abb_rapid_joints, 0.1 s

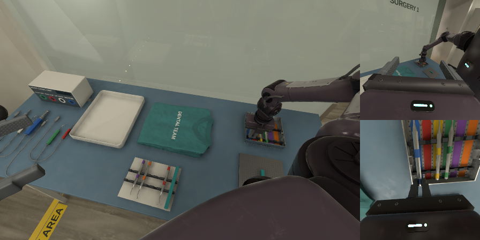R joints 76 82 -121 77 -45 7 -47, 328 -585 902, 0 -1 -100, -71 -71 0, 9. L joints 9 44 17 135 -66 34 -108, 363 87 1370, 8 -99 -7, -99 -9 7, 110. Torso joints 904. Base. Camera 118 -42 1609, 53 -33 -78, -53 -85 0
T_ROB_R: MoveAbsJ [76.3,82.5,-121.3,77.1,-45.2,6.7,-46.9], vmax, fine, tool0;
T_ROB_R: g_MoveTo 9.0;
T_ROB_L: MoveAbsJ [8.8,43.9,16.9,134.8,-66.4,33.8,-107.7], vmax, fine, tool0;
T_ROB_L: g_MoveTo 110.0;
Set_torso [904.1];
Set_base [0.0,0.0,0.0];

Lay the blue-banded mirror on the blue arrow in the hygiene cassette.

T_ROB_R: MoveAbsJ [75.1,79.5,-124.7,74.3,-40.7,9.1,-45.1], vmax, fine, tool0;
T_ROB_R: g_MoveTo 6.5;
T_ROB_L: MoveAbsJ [8.9,43.9,16.9,134.8,-66.4,33.8,-107.6], vmax, fine, tool0;
